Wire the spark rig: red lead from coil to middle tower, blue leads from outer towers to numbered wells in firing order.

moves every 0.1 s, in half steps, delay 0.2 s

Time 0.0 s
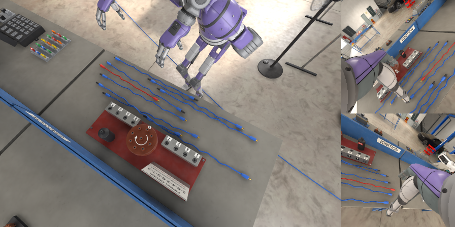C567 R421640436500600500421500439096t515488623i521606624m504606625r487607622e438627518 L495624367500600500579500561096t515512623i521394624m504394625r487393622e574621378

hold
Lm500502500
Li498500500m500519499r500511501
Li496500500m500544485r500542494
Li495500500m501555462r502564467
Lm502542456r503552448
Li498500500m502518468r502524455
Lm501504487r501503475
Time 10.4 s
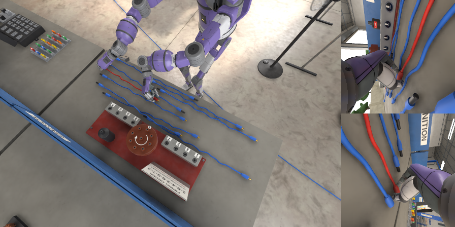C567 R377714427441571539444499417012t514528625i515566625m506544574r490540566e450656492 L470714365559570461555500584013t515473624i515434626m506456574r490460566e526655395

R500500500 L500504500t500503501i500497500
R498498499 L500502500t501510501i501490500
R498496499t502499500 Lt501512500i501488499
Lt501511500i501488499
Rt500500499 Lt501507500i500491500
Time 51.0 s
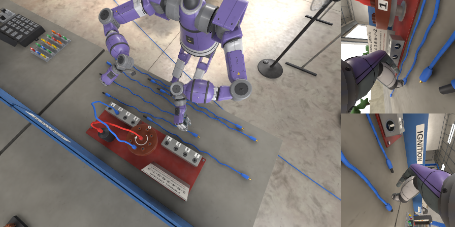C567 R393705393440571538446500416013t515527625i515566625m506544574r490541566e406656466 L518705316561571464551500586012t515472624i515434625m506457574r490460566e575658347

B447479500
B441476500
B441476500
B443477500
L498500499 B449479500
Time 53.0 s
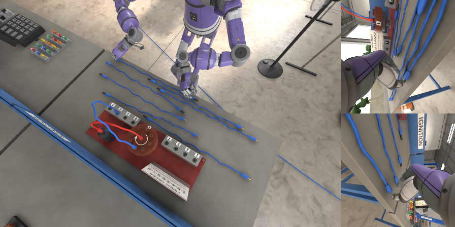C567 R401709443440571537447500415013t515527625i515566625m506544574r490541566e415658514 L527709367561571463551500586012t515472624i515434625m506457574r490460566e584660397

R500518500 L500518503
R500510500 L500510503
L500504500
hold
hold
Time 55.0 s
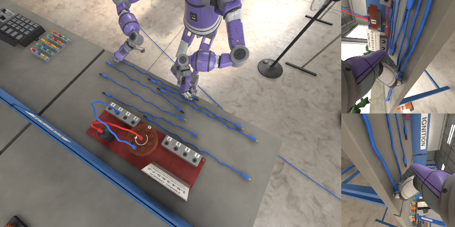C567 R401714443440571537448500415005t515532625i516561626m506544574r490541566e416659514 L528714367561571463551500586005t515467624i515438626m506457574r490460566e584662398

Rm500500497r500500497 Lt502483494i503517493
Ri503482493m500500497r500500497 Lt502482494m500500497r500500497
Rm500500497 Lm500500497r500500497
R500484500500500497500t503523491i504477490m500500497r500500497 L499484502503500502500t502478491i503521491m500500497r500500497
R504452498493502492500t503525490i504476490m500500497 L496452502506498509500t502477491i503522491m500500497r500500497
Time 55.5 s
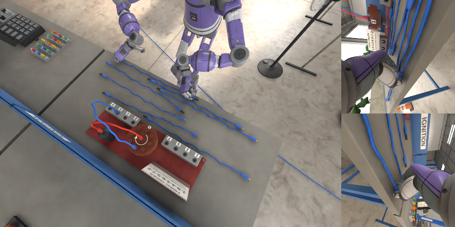C567 R401714443440571537448500415003t515534624i516560625m506544570r490541561e416659514 L528714367561571463551500586003t515466624i516440625m506457571r490460563e584662398

R508422496488502486500m500500497r500501497 L493424502507498518500t503476490i504523490m500500497r500500497e517464490
R509412494486504485500i502476489m500500497r500501497 L492414504507496520500m500500497e520460490
R510414493486504482500 L491414506509496522500t503477491m500500497r500499497e516464492
R513422490484504478500t508523490i499475488m500500497r500501498 L488422506509496524500e516470495
R522430484479506474500 L484430505512494531500m500500497
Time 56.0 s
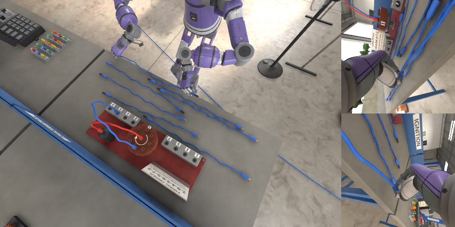C567 R403699442447579532446498416001t511536623i521559626m506544565r490542557e413652518 L526699368552579468550502587002t515465624i517440625m506456566r490460558e588654396

R530438480474508468500t510523491m500501498r500501499e494474508 L478438506516492539500m500499498r500499499
R539448471467508460500i502476489e496478509 L474448508520492547500
R545456466462508454500 L470456510522492554500
R550464463461510451500 L467464510524490558500t504477491m500499499r500499499
R553466462460510450500t504526490i504477490 L466466509523490560500
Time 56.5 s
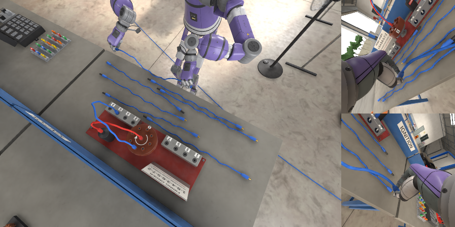C567 R411684436473595513441494420003t515534624i516559625m506545562r490543556e412647520 L520683371525595483544505590003t515465624i517440625m506456563r490458556e594650396

R553466459458510449500 L466468509523490560500
R552468464459510452500 L467470510523490560500
R552470464459510452500 L467470510525490561500e540504520
R553472462460510450500e503508520 L466470512525490561500e540506523
R553472462460510450500e504510515 L466472512523490560500e535512524
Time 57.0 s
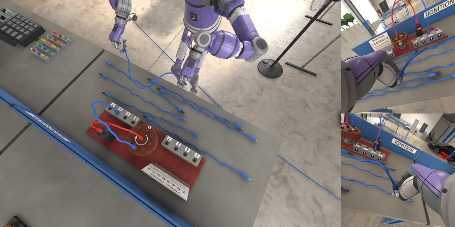C567 R426675425515596478431494428003t518534624i516559625m506545562r490543556e412648524 L509675374474596504532505594003t516465624i517440625m506455562r490457555e604652400

R554472461457510451500t501525490 L464474511523490562500e532518524
R546480469465508459500 L473482510520492550500
R525488484481504478500 L485488506510496527500
R506496495495502494500
hold
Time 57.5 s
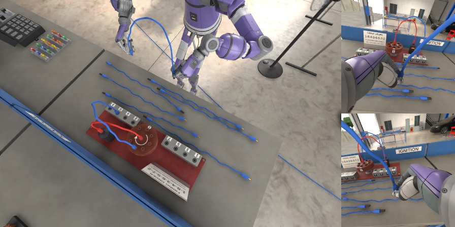C567 R439668415545572448424500434003t518534624i516559625m506545562r490543556e414652526 L500668378432571517524499597003t516465624i517440625m506455562r490457555e610655405

R499500502500500500500
hold
L500500500
Rt500525490i504476489
hold
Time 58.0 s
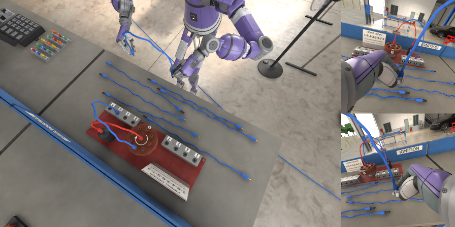C567 R440667414546571447424500435003t518534624i516559625m506545562r490543556e414652526 L499667378431571517524500597003t516465624i517440625m506455562r490457555e610655405

hold
B502501500
B505505500
B510511500
B515517500
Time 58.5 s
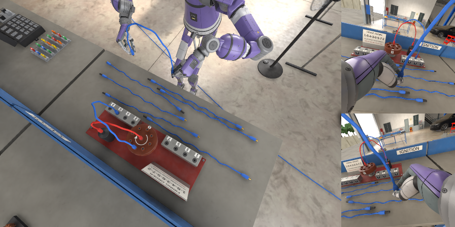C567 R440667414546571447424500435003t516534624i516559625m506545562r490543556e414652525 L499667377431571517524500597003t516465624i517440625m506455562r490457555e610655404

B521522500
B526527499
B529530499
B532534499
B534537500
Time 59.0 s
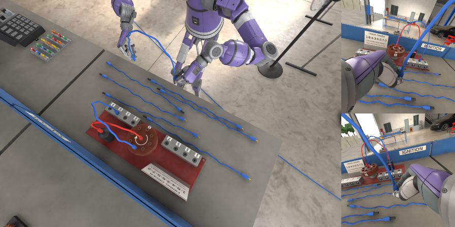C567 R443667401546571447424500435003t516534624i516559625m506545562r490543556e418652510 L503667364431571517524500597003t516465624i517440625m506455562r490457555e614655389

Lt504477491 B536539500
B537539500
B537538499
B535536499
Rt500525490 B532534499
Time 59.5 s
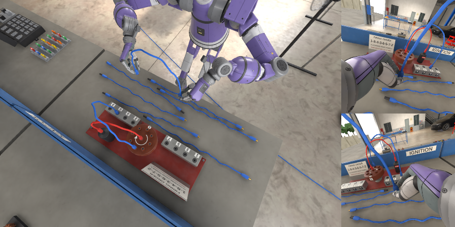C567 R450667375546571447424500435003t516534624i516559625m506545562r490543556e425652485 L510667338431571517524500597003t516465624i517440625m506455562r490457555e621655363

B530532500
B527529500
B523524500
B519520499
B514514499
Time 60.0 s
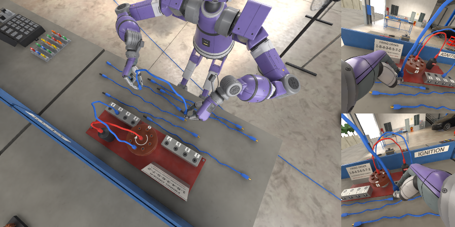C567 R456667353546571447424500435003t514535624i516559625m506545562r490543556e431652464 L515668316431571517524500597003t516465624i517440625m506455562r490457555e627655342

B508508500
R499500502t505525490
hold
hold
hold
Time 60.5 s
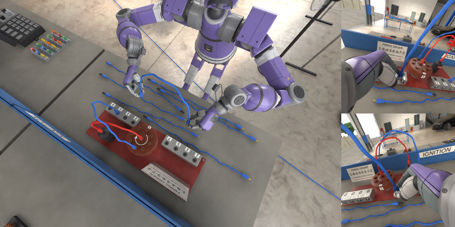C567 R457668346546571447424500435003t513535624i516559625m506545562r490543556e432652459 L517667309431571517524500597003t516465624i517440625m506455562r490457555e628655336

hold
R508508489501510498500 L530534480500486500500
R516514479504522498500 L557566460498474499500
R517516468504528498500 L566580452500468497500
R505514456503530500500 L551568451500472497500
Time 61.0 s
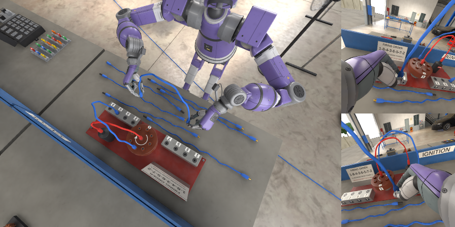C567 R458669345544571445421501438003t513535624i516559625m506545562r490543556e432655455 L520672307431571513518500598003t516465624i517440625m506455562r490457555e632655340

R484514441504532498500 L527550453498478499500
R467512423504534498500 L505534454498484499500
R456508412504534498500e525512404 L486520455498490499500
R451508406504534498500t506525490e529502402 L475512456500492500500
R453506405504530498500e533496405 L467506460500494500500
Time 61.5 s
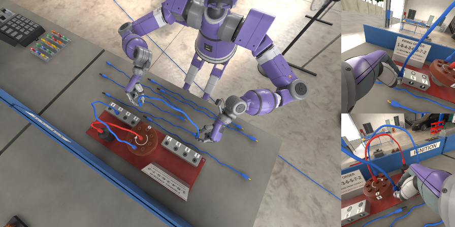C567 R454672331529572437407505462003t513535624i516559625m506545562r490543556e437662433 L528685294430572499499500600003t516465624i517440625m506455562r490457555e632660342

R461508406503526500500e539492407 L458506466500494500500t505477491
R475506409501520498500e541490415 L446506475
R490506413500512500500e541488421 L436506482
R503504415e543486425 L426504489
R509504422499502502500e543484435 L425504494
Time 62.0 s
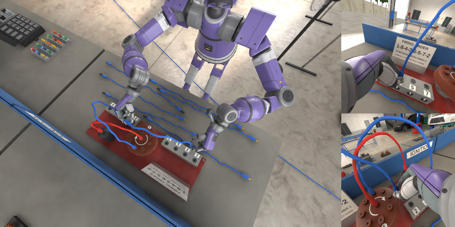C567 R444674307516574435402507484003t515534624i516559625m506545562r490543556e446660411 L518687286431572496494500600003t519465624i517440625m506455562r490457555e618667337

R509506442 L440508497
R505510464 L462510497t500477491
R502508484 L486508499
R501502496
hold
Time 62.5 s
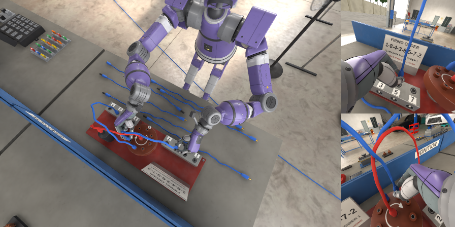C567 R446676292515574434401507485003t515534624i516559625m506545562r490543556e454657400 L503689284431572496494500600003t519465624i517440625m506455562r490457555e606670334

L500500500
hold
hold
R502502501498500503500 L500500503490500497500
R502504504494500508500 L501502506482500494500
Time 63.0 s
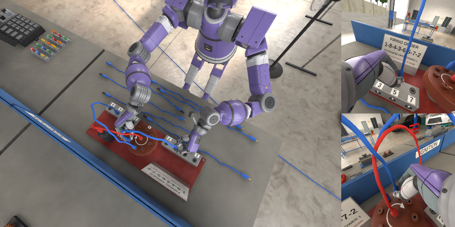C567 R446676292515574434401507485003t515534624i516559625m506545562r490543556e454658400 L503689284431572495494501600003t519465624i517440625m506455562r490457555e606671334

R502506504494500508500 L500504507481500496500
R500506503495500506500 L499502504485498496500t499478491e503502502
R500506500 L500506503491500498500
R500510500 L500510500
R500514500 L500518500
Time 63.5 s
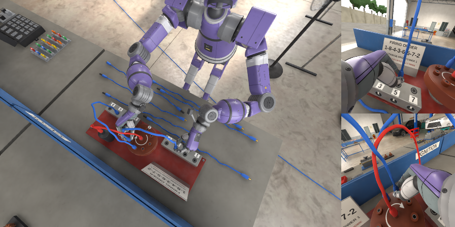C567 R446677292511572431401501485003t515534624i516559625m506545562r490543556e453660402 L503690285433573486494513599003t518465624i517440625m506455562r490457555e606672335

R500514500 L500516500
R500510500 L501512498
R500508500 L501512498
R500506500502500501500
hold
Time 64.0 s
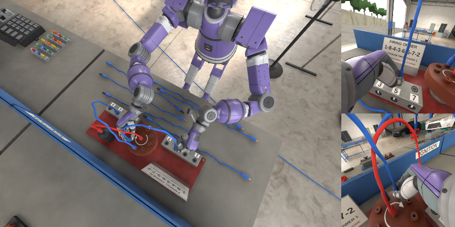C567 R446679293511572431401501485003t516534624i516559625m506545562r490543556e453661402 L503692285432572486494514599003t518465624i517440625m506455562r490457555e606673336

hold
R501512498 L501508498
R501518498t504534483i507468483 L501518498t502468485i506533483
R501524498t504537481i508466481 L501526498t502466483i506535481
R501526498i507465480 L498532499t502465482i507536480
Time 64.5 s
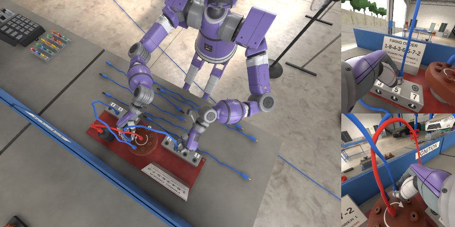C567 R446679292510572431401500485003t517534624i516559625m506545562r490543556e454661402 L503694285433573486494514599003t518465624i517440625m506455562r490457555e606674337

R501526498t503536481 L500532500
R501530498 L500536500
R500532497 L500536500t499467483
L498530499
R501530498
